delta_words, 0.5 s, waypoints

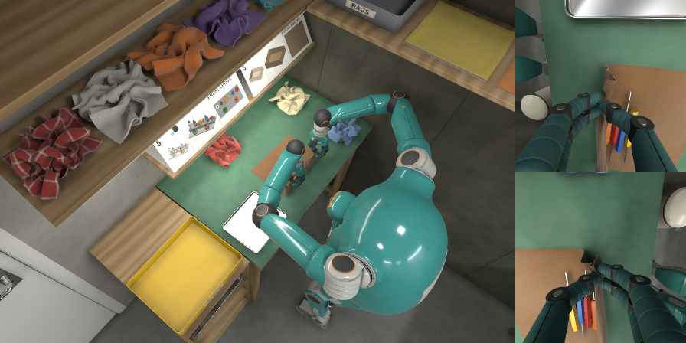R 292 1364 907, 6 100 -6, 79 -9 -61, 0, tips 0 -6 146, 12 5 148, -12 5 148. L 178 1362 757, 8 100 -6, -78 9 62, 0, tips 0 5 146, 12 -5 148, -12 -5 147. Base. Camera 1422, 1 86 51, 100 -1 0

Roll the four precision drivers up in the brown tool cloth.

R left 13 up 5 away 10 tipnear 2 tipright 2t500523487i500481490m500480489 L left 13 up 4 away 10 tipnear 1 tipright 2t500477487i500520489m500518490 B500500500
